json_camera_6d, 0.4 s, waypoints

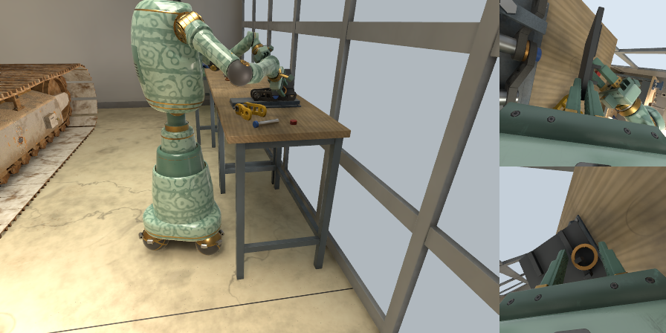R 174 -395 1513, 41 28 87, -23 95 -20, 53. L 112 -497 1559, 48 87 -13, 18 -24 -95, 8. Base. Camera 1281, 2 -90 -44
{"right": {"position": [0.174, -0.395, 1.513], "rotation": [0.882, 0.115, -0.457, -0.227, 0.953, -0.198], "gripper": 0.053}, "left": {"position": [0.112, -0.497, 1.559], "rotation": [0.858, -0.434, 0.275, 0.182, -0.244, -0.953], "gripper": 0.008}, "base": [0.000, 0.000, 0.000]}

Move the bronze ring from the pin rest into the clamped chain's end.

{"right": {"position": [0.174, -0.395, 1.513], "rotation": [0.884, 0.114, -0.453, -0.225, 0.954, -0.198], "gripper": 0.005}, "left": {"position": [0.112, -0.498, 1.559], "rotation": [0.855, -0.441, 0.273, 0.174, -0.253, -0.952], "gripper": 0.000}, "base": [0.000, 0.000, 0.001]}
